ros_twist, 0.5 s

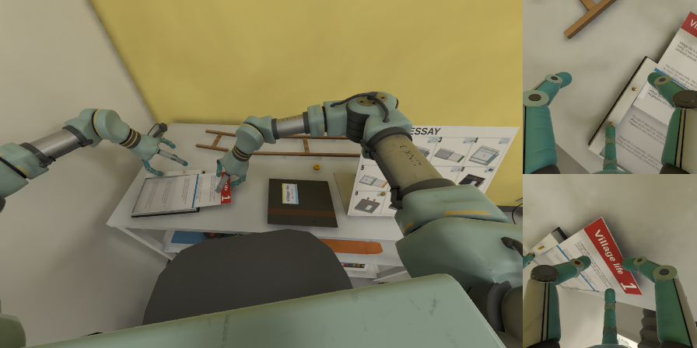R 491 70 823, 0 47 -88, -86 -45 -24, 57, tips 0 -40 146, 27 13 145, -35 20 147. L 612 270 843, 23 -38 -90, -53 -82 21, 119, tips 0 68 147, 59 -34 147, -59 -32 147. Base. Head -8 51. Camera 101 -10 1338, 62 -9 -78, -14 -99 0

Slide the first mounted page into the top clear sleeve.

right_twist: {linear: {x: -0.001, y: 0.040, z: 0.004}, angular: {x: 0.00, y: 0.00, z: 0.00}}
right_gripper: {position: 0.064}
right_thumb: {thumb_x: 0.000, thumb_y: 0.000, thumb_z: 0.000}
right_index: {index_x: 0.013, index_y: 0.011, index_z: 0.003}
right_middle: {middle_x: 0.000, middle_y: 0.000, middle_z: 0.000}
left_twist: {linear: {x: 0.000, y: 0.001, z: 0.000}, angular: {x: 0.00, y: 0.00, z: 0.00}}
left_gripper: {position: 0.117}
left_thumb: {thumb_x: 0.000, thumb_y: 0.000, thumb_z: 0.000}
left_index: {index_x: 0.000, index_y: 0.000, index_z: 0.000}
left_middle: {middle_x: 0.000, middle_y: 0.000, middle_z: 0.000}
cmd_vel: {linear: {x: 0.000, y: 0.000}, angular: {z: 0.000}}
head: {pan: 0.00, tilt: 0.00}
